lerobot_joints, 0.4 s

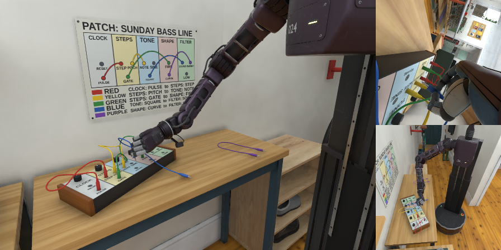R joints 30 56 -79 84 -102 -23 87, 504 -241 102, 90 -17 -41, 18 98 0, 0, tips 16 28 91, 16 45 92, 6 37 53, -9 36 47, -18 35 42. Torso joints 810. Base. Camera 365 401 378, -7 -96 -28, -100 8 -2
{"j1.pos": 29.7, "j2.pos": 55.7, "j3.pos": -79.1, "j4.pos": 84.0, "j5.pos": -101.9, "j6.pos": -23.3, "j7.pos": 87.4, "grip.pos": 0, "thumb_x.pos": 16.5, "thumb_y.pos": 28.5, "thumb_z.pos": 90.7, "index_x.pos": 15.7, "index_y.pos": 45.5, "index_z.pos": 91.5, "middle_x.pos": 5.8, "middle_y.pos": 37.4, "middle_z.pos": 53.0, "ring_x.pos": -8.8, "ring_y.pos": 36.1, "ring_z.pos": 46.6, "little_x.pos": -18.3, "little_y.pos": 34.8, "little_z.pos": 42.4, "t1.pos": 810.4, "forward.pos": 0.0, "left.pos": 0.0, "turn_left.pos": 0.0}

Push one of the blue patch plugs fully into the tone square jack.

{"j1.pos": 29.7, "j2.pos": 55.9, "j3.pos": -79.2, "j4.pos": 84.0, "j5.pos": -102.1, "j6.pos": -23.5, "j7.pos": 87.7, "grip.pos": 0, "thumb_x.pos": 16.7, "thumb_y.pos": 33.1, "thumb_z.pos": 88.6, "index_x.pos": 16.7, "index_y.pos": 41.4, "index_z.pos": 88.7, "middle_x.pos": 5.8, "middle_y.pos": 37.4, "middle_z.pos": 52.9, "ring_x.pos": -8.9, "ring_y.pos": 36.3, "ring_z.pos": 46.3, "little_x.pos": -17.6, "little_y.pos": 34.1, "little_z.pos": 43.2, "t1.pos": 810.4, "forward.pos": 0.1, "left.pos": 0.0, "turn_left.pos": 0.0}
